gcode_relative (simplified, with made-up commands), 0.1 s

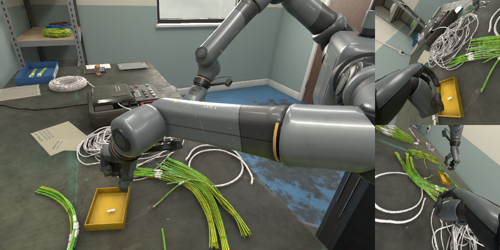R 511 88 89, 2 5 -100, 23 97 5, 0, tips 35 77 94, 30 110 121, 6 41 65, -13 37 59. L 552 465 103, 12 17 -98, -81 59 0, 6, tips 17 -30 108, 25 -62 109, 6 -44 75, -13 -40 66. Camera 243 784 501, 34 -80 -49, -92 -40 2

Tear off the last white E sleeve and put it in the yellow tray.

T1 G91 G1 X0.0 Y-0.1 Z0.0
T2 G91 G1 X-7.0 Y-4.6 Z7.3 A0.0 B0.0 C0.0 S6.2
